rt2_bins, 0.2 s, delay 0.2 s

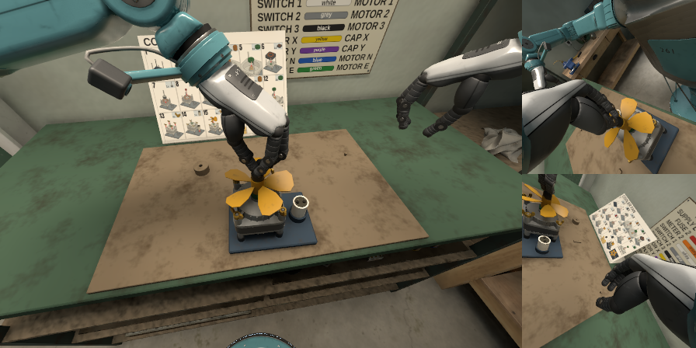R 498 -288 202, 0 0 -100, 71 71 0, 24, tips 15 28 125, 23 66 126, 6 67 126. L 403 6 192, 0 -1 -100, 26 97 -1, 0, tips 15 -42 123, 23 -51 124, 6 -50 122. Base. Head 0 48. Camera 198 0 401, 67 0 -74, 0 -100 0

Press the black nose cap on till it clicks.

0 128 128 128 128 128 128 192 128 128 128 128 128 128 128 128 128 128 128 132 128 128 128 247 128 132 128 129 124 128 129 123 128 128 128 128 128 128
